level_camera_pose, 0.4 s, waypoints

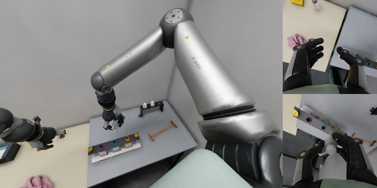R -147 520 328, 1 100 0, 62 0 79, 30, tips 0 -22 145, 23 15 145, 0 25 147, -23 16 145. L -446 542 256, -17 94 31, 85 -3 53, 35, tips 0 28 144, 23 -25 147, 0 -25 146, -23 -25 146. Base. Camera 1659, 0 66 75, 100 0 0
R463630332501600500562500579030t500500500i500500500m500500500r500500500 L388636314483594531585497553035t500500500i500500500m500500500r500500500 B500500500

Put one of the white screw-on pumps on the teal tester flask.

R456634325501600500518500598015t500508498m500488497r500499500
